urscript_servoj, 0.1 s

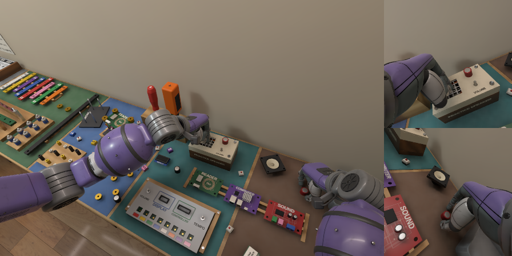R joints 51 30 -5 71 51 -69 -39, 576 -317 16, 0 0 -100, 86 52 0, 18, tips 15 24 124, 15 71 126, 6 43 72, -10 41 66. L joints 56 11 -40 92 7 -68 48, 593 3 76, 16 -23 -96, -99 -3 -15, 0, tips 21 -44 81, 18 -43 122, 6 -44 75, -10 -40 67. Torso joints 456. Base. Camera 182 -198 630, 58 36 -74, 45 -89 -7
servoj([0.8849, 0.5207, -0.0930, 1.2457, 0.8947, -1.2014, -0.6734]) # right
rq_move(207) # right
set_thumb([0.015, 0.024, 0.124]) # right
set_index([0.015, 0.071, 0.126]) # right
set_middle([0.006, 0.043, 0.072]) # right
set_ring([-0.010, 0.041, 0.066]) # right
servoj([0.9753, 0.1994, -0.6973, 1.5998, 0.1229, -1.1797, 0.8432]) # left
rq_move(255) # left
set_thumb([0.021, -0.044, 0.081]) # left
set_index([0.018, -0.043, 0.122]) # left
set_middle([0.006, -0.044, 0.075]) # left
set_ring([-0.010, -0.040, 0.067]) # left
set_torso([0.456])
set_base([0.000, 0.000, 0.0000])

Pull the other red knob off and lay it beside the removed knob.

servoj([0.8937, 0.5283, -0.0932, 1.2688, 0.8942, -1.2248, -0.6530]) # right
set_index([0.014, 0.070, 0.126]) # right
set_middle([0.006, 0.043, 0.073]) # right
set_ring([-0.010, 0.041, 0.065]) # right
servoj([0.9616, 0.1962, -0.7072, 1.5755, 0.1211, -1.1696, 0.8446]) # left
set_index([0.018, -0.039, 0.120]) # left
set_ring([-0.009, -0.039, 0.067]) # left
set_torso([0.455])
set_base([0.000, 0.000, 0.0002])
